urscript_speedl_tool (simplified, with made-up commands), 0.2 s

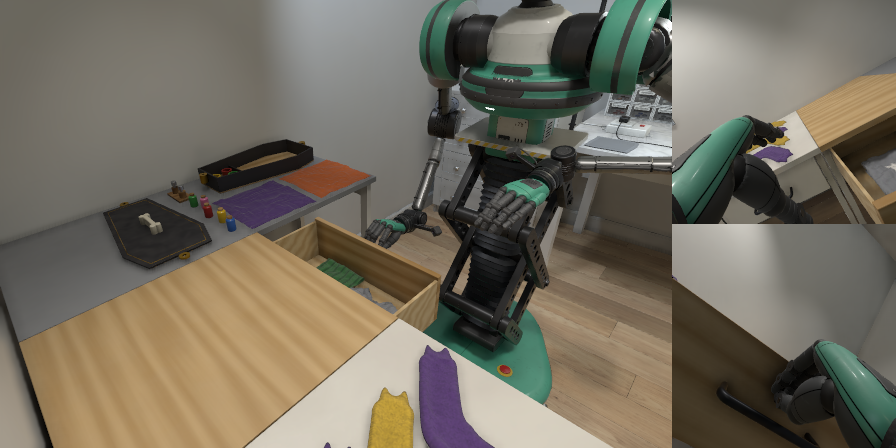R 87 636 935, -59 52 -62, -36 -85 -38, 0, tips 14 41 123, 22 49 125, 4 48 124, -13 51 122, -28 53 110. L 313 433 717, -53 82 -22, 60 55 58, 96, tips 15 12 123, 21 -104 125, 4 -106 125, -12 -107 122, -28 -104 102. Base. Camera 1330, -2 50 87, 100 5 0

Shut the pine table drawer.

right: speedl(in_tool([-0.004, 0.039, 0.071, -0.04, -0.01, 0.02]), a=5)
right: rq_move(255)
right: set_thumb([0.000, 0.000, 0.000])
right: set_index([0.000, 0.000, 0.000])
right: set_middle([0.000, 0.000, 0.000])
right: set_ring([0.000, 0.000, 0.000])
right: set_little([0.000, 0.000, 0.000])
left: speedl(in_tool([0.000, 0.000, 0.000, 0.00, 0.00, 0.00]), a=5)
left: rq_move(0)
left: set_thumb([0.000, 0.000, 0.000])
left: set_index([0.000, 0.000, 0.000])
left: set_middle([0.000, 0.000, 0.000])
left: set_ring([0.000, 0.000, 0.000])
left: set_little([0.000, 0.000, 0.000])
set_base([0.000, 0.000, 0.00])
